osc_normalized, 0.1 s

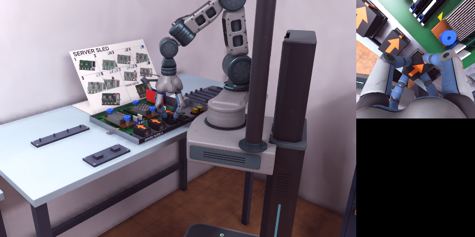R 299 -53 63, 0 0 -100, -42 -91 0, 34, tips 0 -25 156, 36 0 157, 0 28 156, -36 0 157. Base. Camera -149 1161 584, 30 -87 -39, -95 -32 0

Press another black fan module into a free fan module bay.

[-0.002, -0.003, -0.015, 0.000, 0.000, 0.000, 0.76, 0.000, 0.000, 0.000, 0.000, 0.000, 0.000, 0.000, 0.000, 0.000, 0.000, 0.000, 0.000, 0.000, 0.000, 0.000]
